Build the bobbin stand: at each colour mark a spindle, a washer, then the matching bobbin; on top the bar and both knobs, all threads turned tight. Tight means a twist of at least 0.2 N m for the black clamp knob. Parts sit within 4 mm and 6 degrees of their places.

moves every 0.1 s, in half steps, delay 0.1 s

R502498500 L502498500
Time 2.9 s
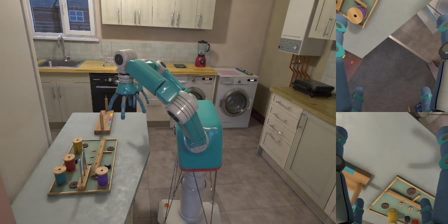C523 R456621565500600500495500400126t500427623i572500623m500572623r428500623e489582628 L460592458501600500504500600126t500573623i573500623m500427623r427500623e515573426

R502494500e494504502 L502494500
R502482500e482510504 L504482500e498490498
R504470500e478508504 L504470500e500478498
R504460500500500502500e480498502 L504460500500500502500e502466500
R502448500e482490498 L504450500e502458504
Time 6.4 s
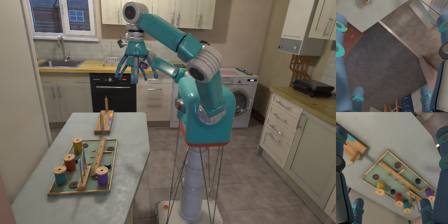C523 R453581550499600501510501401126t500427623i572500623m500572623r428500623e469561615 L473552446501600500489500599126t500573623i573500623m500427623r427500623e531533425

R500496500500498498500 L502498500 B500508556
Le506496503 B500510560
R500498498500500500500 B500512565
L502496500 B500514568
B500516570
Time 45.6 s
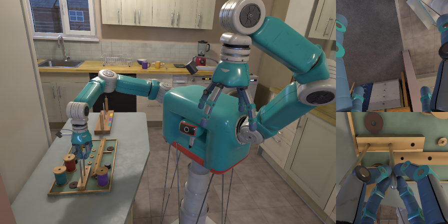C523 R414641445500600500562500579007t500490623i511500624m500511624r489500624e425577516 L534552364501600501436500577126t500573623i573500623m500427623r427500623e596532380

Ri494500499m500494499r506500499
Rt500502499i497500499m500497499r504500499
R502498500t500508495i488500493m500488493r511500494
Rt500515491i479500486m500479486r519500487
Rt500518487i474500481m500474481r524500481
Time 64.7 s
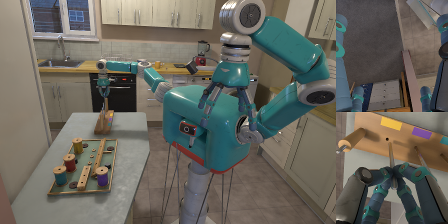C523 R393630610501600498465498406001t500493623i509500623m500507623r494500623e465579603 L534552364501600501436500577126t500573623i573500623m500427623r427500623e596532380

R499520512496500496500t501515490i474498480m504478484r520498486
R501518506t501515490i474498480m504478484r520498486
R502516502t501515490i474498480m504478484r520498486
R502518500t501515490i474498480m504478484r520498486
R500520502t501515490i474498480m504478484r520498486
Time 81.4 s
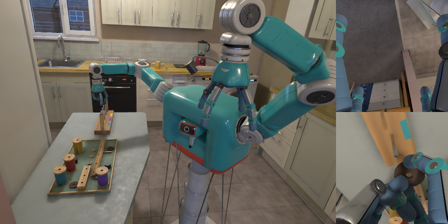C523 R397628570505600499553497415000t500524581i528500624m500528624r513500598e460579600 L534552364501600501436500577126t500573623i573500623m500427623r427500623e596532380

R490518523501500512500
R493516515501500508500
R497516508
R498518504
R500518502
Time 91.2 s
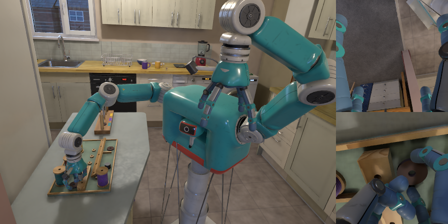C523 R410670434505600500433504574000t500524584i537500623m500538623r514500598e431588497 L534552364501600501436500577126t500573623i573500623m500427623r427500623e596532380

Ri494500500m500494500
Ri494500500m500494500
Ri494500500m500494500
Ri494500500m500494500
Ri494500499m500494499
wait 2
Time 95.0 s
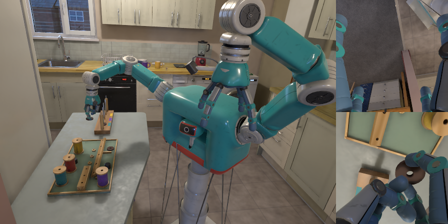C523 R402630525500600497405501531000t500524581i531500624m500532624r513500598e445570585 L534552364501600501436500577126t500573623i573500623m500427623r427500623e596533380

R493490607502484502500
R495490607502484502500
R495490607500486502500
R495492607500486502500e545534534
R495494607502484502500
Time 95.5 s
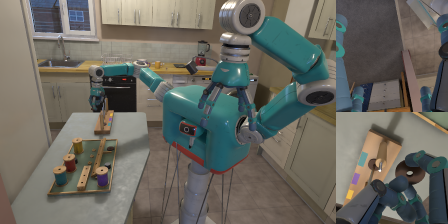C523 R399627554499600496402499517000t500524581i531500624m500532624r513500598e459579599 L534552364501600501436500577126t500573623i573500623m500427623r427500623e596533380

R495494607502484502500
R495494607502484502500
R494494601500484502500
R494496593500486502500e517514509
R496498575502490502500
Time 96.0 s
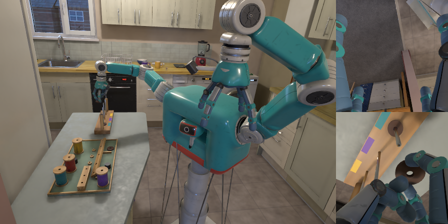C523 R397627583497600496400497503000t500524581i531500624m500532624r513500598e468584605 L534552364501600501436500577126t500573623i573500623m500427623r427500623e596533380

R498498550502492502500
R500498526
R501498508
hold
hold
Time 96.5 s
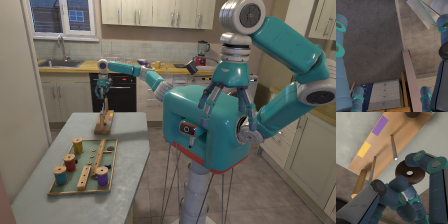C523 R396627595496600496400496497000t500524581i531500624m500531624r514500598e469586606 L534552364501600501436500577126t500573623i573500623m500427623r427500623e596532380

hold
hold
R500498498
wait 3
R511512507
R519526514
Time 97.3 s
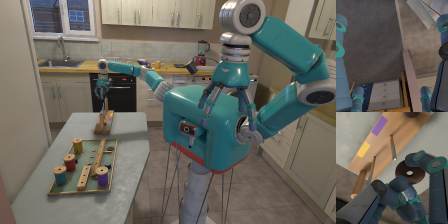C523 R396627595496600496400496497000t500524581i531500624m500531624r513500598e469586606 L534552364501600501436500577126t500573623i573500623m500427623r427500623e596532380

R519528514
R513524509
R506522503
R502522502
R500518502498500502500
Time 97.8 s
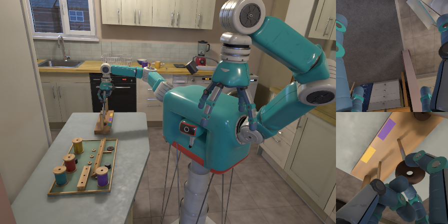C523 R399634597496600496400496497000t500524581i531500624m500531624r514500598e473588608 L534552364501600501436500577126t500573623i573500623m500427623r427500623e596532380

R502518502494500504500
R504524502489500509500
R504532502485500515500e531514509
R506542501480498522500e545512512
R506548503476498524500e545512510
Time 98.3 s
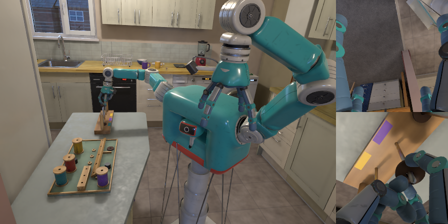C523 R400642597490599489401489497000t500524581i531500624m500531624r513500598e478591609 L534552364501600501436500577126t500573623i573500623m500427623r427500623e596533380

R506558501480500520500e537508507 Le502498500
R506566499485500513500e524502504
R504566498491500509500e502488500
R506562499e488480497
R504544498e486482497
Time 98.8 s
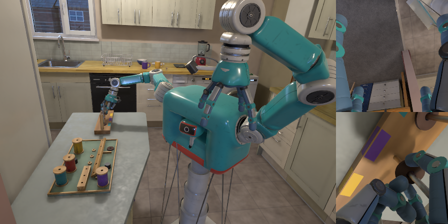C523 R401658597475593472403474500000t500524581i531500624m500531624r514500598e485592611 L534552364501600501436500577126t500573623i573500623m500427623r427500623e596533380

R502530498e486486497
R502516500e488490497
hold
hold
hold
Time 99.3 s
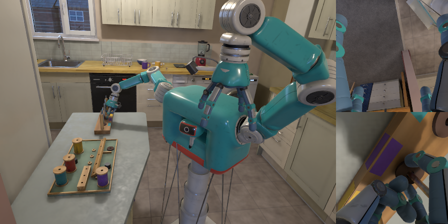C523 R401666597474593473404474501000t500524581i530500624m500532624r513500598e482588610 L534552364501600501436500577126t500573623i573500623m500427623r427500623e596533380

Ri506500500m500506500
Rt500499503
Ri507500500m500507500
Rt500499504i506500500m500506500
Rm500503499
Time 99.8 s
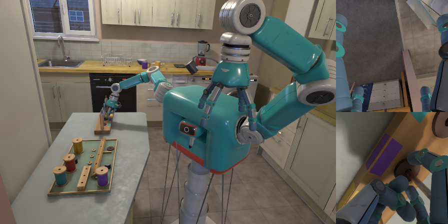C523 R401666597475593473404474500000t500524582i535500624m500537624r514500598e482588610 L534552364501600501436500577126t500573623i573500623m500427623r427500623e596533380

hold
Rt500499501
hold
Ri501500499
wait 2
Rt500499503
R500496500
R500482500t500500503e498484498
R500466500e502474498
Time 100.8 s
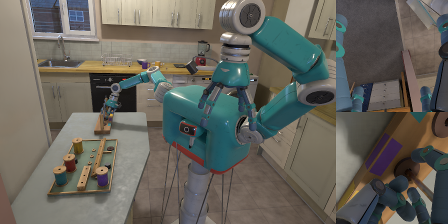C523 R401666597474593473404474500003t500524582i540500623m500540623r514500598e482588610 L534552364501600501436500577126t500573623i573500623m500427623r427500623e596533380

R502448500502502498500e502462496
R502432502502504496500t500499502e501448492
R500416500501510494500e503446490
R500404496501514492500
R505402486503516490500
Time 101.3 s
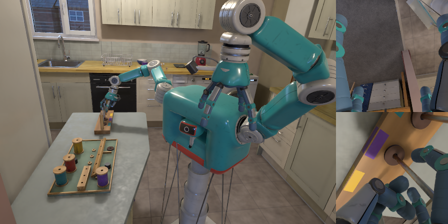C523 R401650597476594475403476504002t500524584i540500623m500540623r514500597e483577609 L534552364501600501436500577126t500573623i573500623m500427623r427500623e596532380

R511408469503516490500
R519428442503516490500
R527454421503516490500
R530480409503518490500
R532500405501518492500
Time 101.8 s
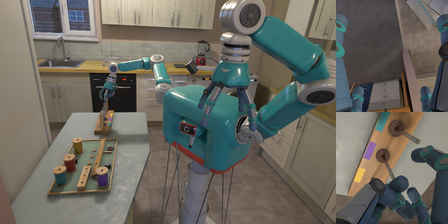C523 R406630585482597481403485518002t500524583i540500623m500540623r514500598e487568607 L534552364501600501436500577126t500573623i573500623m500427623r427500623e596532380

R532512405501516492500e487492493
R532520405503516492500e475496494
R532526407503518492500
R532532409503518492500
R531536411503518490500
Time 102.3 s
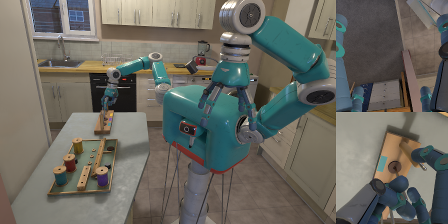C523 R415634559487598488406492534002t500524583i540500623m500540623r514500598e482565604 L534552364501600501436500577126t500573623i573500623m500427623r427500623e596532380

R531538411503518492500
R531542413503518492500
R531544415503518492500
R529548415503518494500
R527550417503518494500
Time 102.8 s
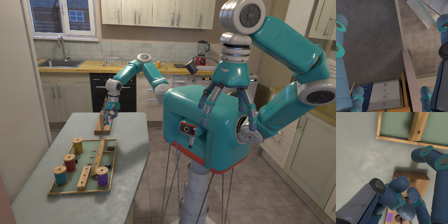C523 R425645535494600494412498548003t500524583i540500623m500540623r514500598e462567598 L534552364501600501436500577126t500573623i573500623m500427623r427500623e596532380

R526552426503516494500
R523550438503516494500
R517540458504512496500
R508530479502508498500
R503516492500504498500
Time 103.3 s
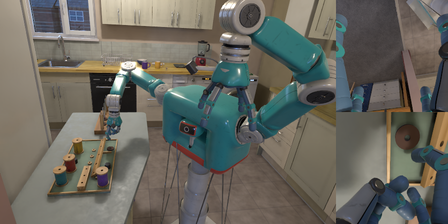C523 R431659517499600499420500560003t500524584i540500623m500540623r514500597e441579585 L534552364501600501436500577126t500573623i573500623m500427623r427500623e596532380

hold
hold
hold
hold
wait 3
R504516504
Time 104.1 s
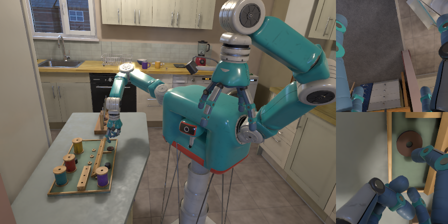C523 R432661516500600499421500561003t500524584i540500623m500540623r514500597e440581584 L534552364501600501436500577126t500573623i573500623m500427623r427500623e596532380

R504536506502500500500
R504538504
R502528502
R501516506
R499508512
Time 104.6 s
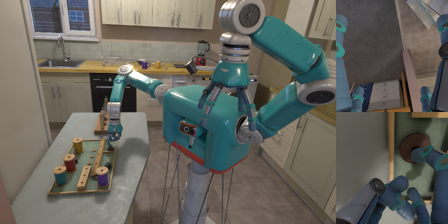C523 R432669517500600501421500561003t500524584i540500623m500540623r514500598e438584582 L534552364501600501436500577126t500573623i573500623m500427623r427500623e596532380

R497502516
R498498518
R500494518
R499490512
R500482498
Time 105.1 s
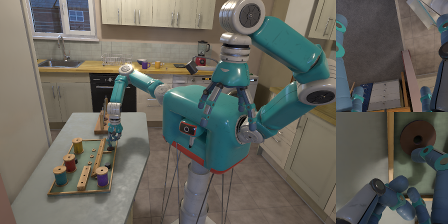C523 R432670521500600500421500561002t500524583i540500623m500540623r514500598e440583585 L534552364501600501436500577126t500573623i573500623m500427623r427500623e596532380

R500474482
R501474470
R501480466
R502488478
hold
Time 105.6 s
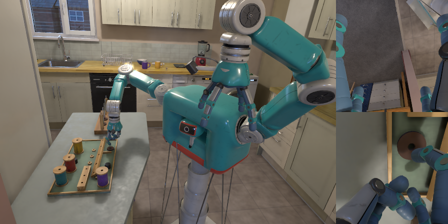C523 R432665516500600500421500561003t500524583i540500623m500540623r514500598e438583582 L534552364501600501436500577126t500573623i573500623m500427623r427500623e596532380

hold
hold
R501486508
R503478514498502502500
R503482512
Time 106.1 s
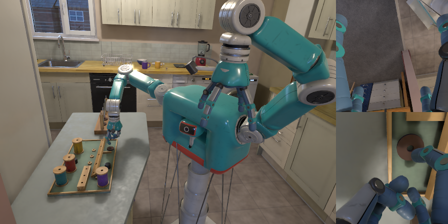C523 R432663516500600500421500561003t500524584i540500623m500540623r514500597e438583582 L534552364501600501436500577126t500573623i573500623m500427623r427500623e596532380

R502492506500500500500
hold
hold
R500518500
R500536500
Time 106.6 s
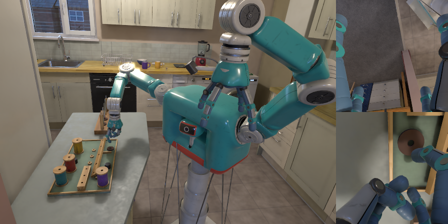C523 R432662517499600500421500562003t500524583i540500623m500540623r514500598e440581584 L534552364501600501436500577126t500573623i573500623m500427623r427500623e596532380

R500536500
R500528500e491508493
R501516506
R499506510
R499502516
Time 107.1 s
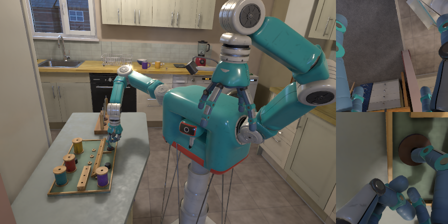C523 R432670517499600500421500562003t500524583i540500623m500540623r514500598e438584582 L534552364501600501436500577126t500573623i573500623m500427623r427500623e596533380

R500498518
R500494518
R499492512
R500482498
R500474482
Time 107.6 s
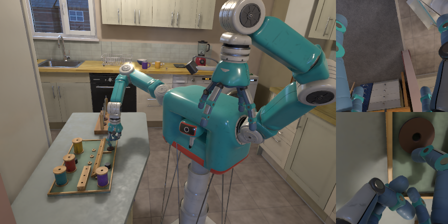C523 R431669521500600500421500562003t500524584i540500623m500540623r514500598e440582585 L534552364501600501436500577126t500573623i573500623m500427623r427500623e596533380

R501474470
R501480466
R500488478
hold
hold
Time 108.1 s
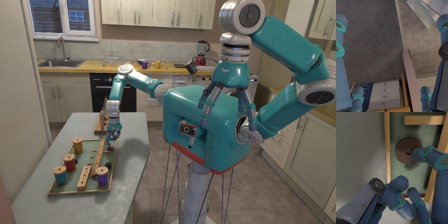C523 R431665514500600500421500562003t500524584i540500623m500540623r514500598e438583581 L534552364501600501436500577126t500573623i573500623m500427623r427500623e596533380

hold
R502492506
R505486510500498498500
R505482512
R503484510
R502490506
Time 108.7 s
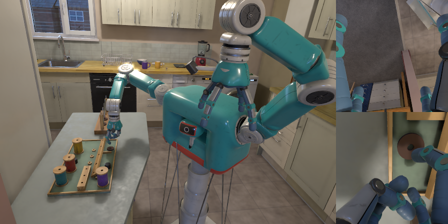C523 R432663516500600500421500561003t500524583i540500623m500540623r514500598e439581583 L534552364501600501436500577126t500573623i573500623m500427623r427500623e596533380

hold
hold
R500518502
R500536502502502502500
R500538500
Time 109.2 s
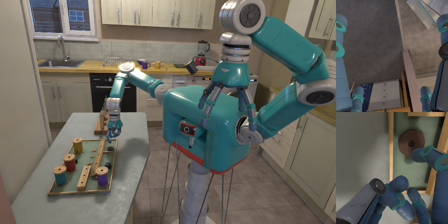C523 R432663517500600500421500561003t500524583i540500623m500540623r514500598e440581583 L534552364501600501436500577126t500573623i573500623m500427623r427500623e596533380

R500528500
R501516508
R501506512
R499500516
R498498518
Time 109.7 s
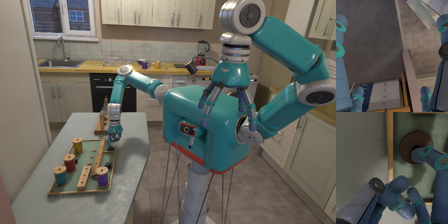C523 R432670518500600501421499562003t500524584i540500623m500540623r514500597e438584582 L534552364501600501436500577126t500573623i573500623m500427623r427500623e596533380

R497496516i499500501
R499492512
R500482498
R500474480
R501474470
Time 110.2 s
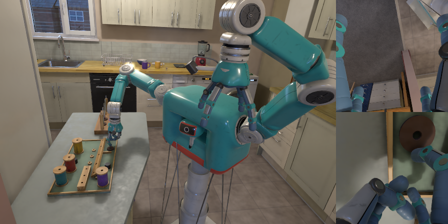C523 R431669521500600501421499562003t500524584i539500624m500540623r514500598e440582585 L534552364501600501436500577126t500573623i573500623m500427623r427500623e596533380

R501480468
R500488478
R501494492
hold
hold
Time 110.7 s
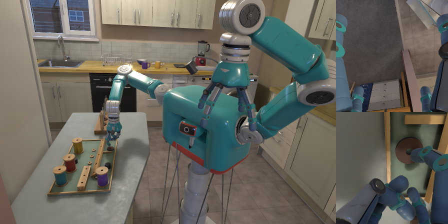C523 R432665515500600501421499562003t500524583i539500624m500540623r514500598e437584581 L534552364501600501436500577126t500573623i573500623m500427623r427500623e596533380

R502492506
R503486510498500500500
R503484512
R503486510
R502490506
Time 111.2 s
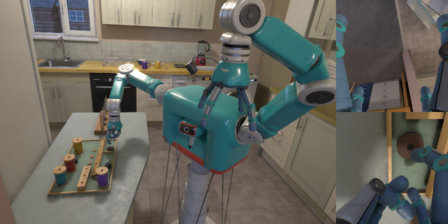C523 R432663516500600500421500562003t500524583i539500624m500540623r514500598e439582583 L534552364501600501436500577126t500573623i573500623m500427623r427500623e596533380

hold
hold
hold
R502516500
R502536500500498498500
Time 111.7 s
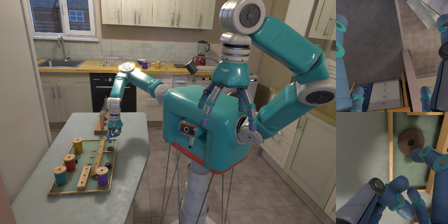C523 R432662517500600500421500562003t500524584i539500624m500540623r514500597e440581584 L534552364501600501436500577126t500573623i573500623m500427623r427500623e596533380

R502536500
R500528502500500500500
R501516506
R499506512
R497500516
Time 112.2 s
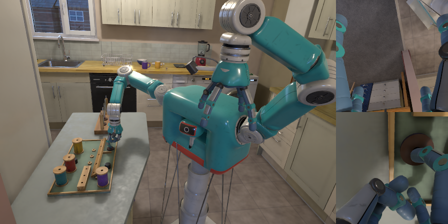C523 R432670517500600500421500561003t500524583i539500624m500540623r514500598e438585582 L534552364501600501436500577126t500573623i573500623m500427623r427500623e596533380

R498500518i501500499
R498498518
R499492512i501500499
R500482498
R500474482i499500500
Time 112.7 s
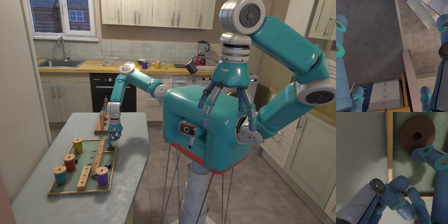C523 R431669521500600500421500561003t500524583i540500623m500540623r514500598e441583585 L534552364501600501436500577126t500573623i573500623m500427623r427500623e596533380

R501474470i499500500
R501478466
R502488478
hold
hold
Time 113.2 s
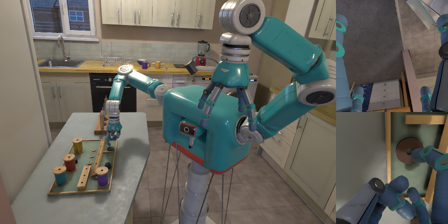C523 R432665515500600500421500561003t500524584i540500623m500540623r514500598e438584582 L534552364501600501436500577126t500573623i573500623m500427623r427500623e596533380

hold
R503486510
R503476516
R505482512
hold
hold
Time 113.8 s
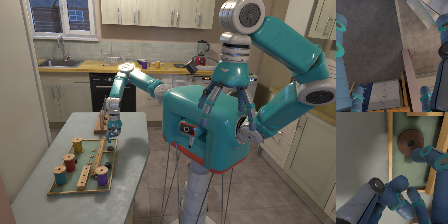C523 R432662517500600500421500561003t500524584i540500623m500540623r514500597e440581584 L534552364501600501436500577126t500573623i573500623m500427623r427500623e596533380

hold
R500516500500502502500
R500534500
R500536500
R500528502
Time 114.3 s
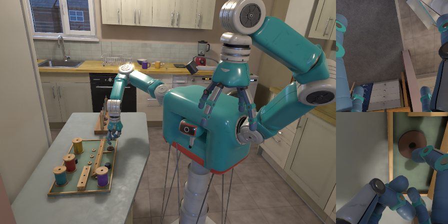C523 R432666517500600500421499562003t500524583i540500623m500540623r514500598e439583583 L534552364501600501436500577126t500573623i573500623m500427623r427500623e596533380

R501516506
R501506512
R499502516
R498498518
R497496516i500500501
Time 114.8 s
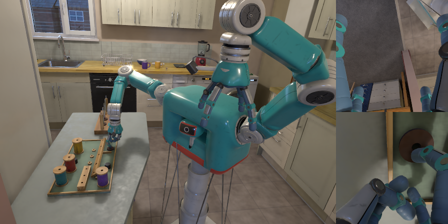C523 R432671519499600500421500562003t500524583i540500623m500540623r514500598e439584583 L534552364501600501436500577126t500573623i573500623m500427623r427500623e596533380

R499492512
R500482498
R500472482
R501474468e485498483
R501480466
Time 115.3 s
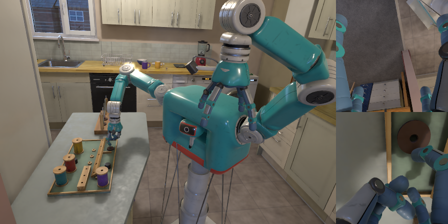C523 R431667519499600500421500562003t500524584i540500623m500540623r514500597e440583584 L534552364501600501436500577126t500573623i573500623m500427623r427500623e596533380

R500488478
R501494494
hold
hold
R503486510
